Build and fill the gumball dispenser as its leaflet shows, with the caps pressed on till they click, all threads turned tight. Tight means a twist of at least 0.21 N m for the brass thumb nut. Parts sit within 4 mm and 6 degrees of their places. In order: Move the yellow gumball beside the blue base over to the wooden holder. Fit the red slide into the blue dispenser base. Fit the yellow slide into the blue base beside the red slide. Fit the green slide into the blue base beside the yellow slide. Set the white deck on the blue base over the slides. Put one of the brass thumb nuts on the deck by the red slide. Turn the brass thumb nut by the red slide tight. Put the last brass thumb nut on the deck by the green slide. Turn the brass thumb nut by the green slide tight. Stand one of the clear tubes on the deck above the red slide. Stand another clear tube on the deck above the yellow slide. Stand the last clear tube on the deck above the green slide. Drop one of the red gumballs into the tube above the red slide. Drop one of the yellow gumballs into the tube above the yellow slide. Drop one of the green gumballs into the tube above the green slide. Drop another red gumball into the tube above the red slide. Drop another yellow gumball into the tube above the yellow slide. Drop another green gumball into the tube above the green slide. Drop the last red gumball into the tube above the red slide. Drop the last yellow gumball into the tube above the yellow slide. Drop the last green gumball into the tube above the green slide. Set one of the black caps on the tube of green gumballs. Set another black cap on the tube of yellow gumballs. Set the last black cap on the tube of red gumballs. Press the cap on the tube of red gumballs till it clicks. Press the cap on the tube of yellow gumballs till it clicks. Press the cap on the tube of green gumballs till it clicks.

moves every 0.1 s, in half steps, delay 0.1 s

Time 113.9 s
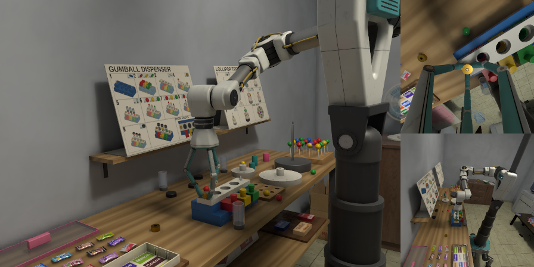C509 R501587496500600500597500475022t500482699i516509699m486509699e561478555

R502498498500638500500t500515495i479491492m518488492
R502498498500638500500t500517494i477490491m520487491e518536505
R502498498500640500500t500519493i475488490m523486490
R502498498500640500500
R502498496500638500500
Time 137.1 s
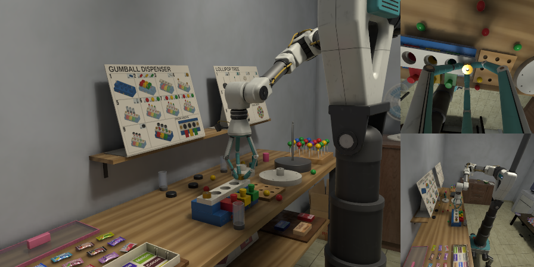C509 R532586537500600500584500554023t500483699i516508699m484508699e602472578

R500498498500610500500e518526501
R500498498500632500500m514491495
R500498496500640500500
R500498496500642500500
R500498496502642500500e520532499
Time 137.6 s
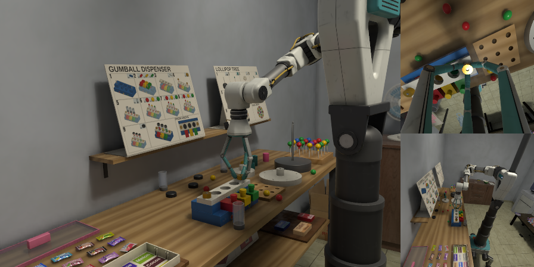C509 R532586537500600499597500477022t500483699i516508699m485509699e606478578

R500498498502642500500
R500498496500642500500i482494494m513491495
R500498496500642500500
R500498496500642500500
R500498496500642500500t500513496i480492493m515490494e518532495
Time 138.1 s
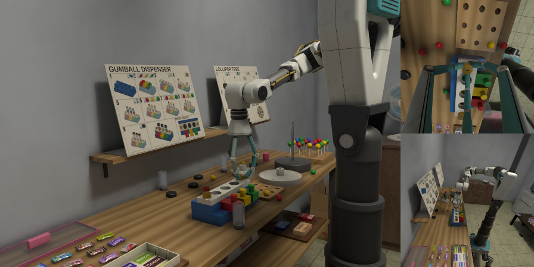C509 R532586537500600500540500408022t500482699i516508699m485509699e609484577

R500498496500644500500t500514495i478491492m517489493
R500498496500644500500t500516495i476490491m519488492
R500498496500642500500t500514495i478491492m517489493
R500498496500642500500t500516495i477490491m520488492e517534491
R500498496500642500500
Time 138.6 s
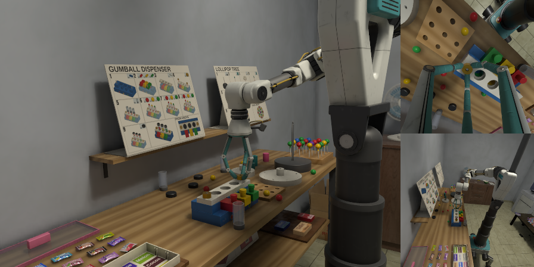C509 R532586537500600500442499419022t500483699i515508699m485509699e612492576

R500498496500642500500
R500498496500642500500
R500498496500642500500e513534487
R500498496500642500500
R498498496500642500500
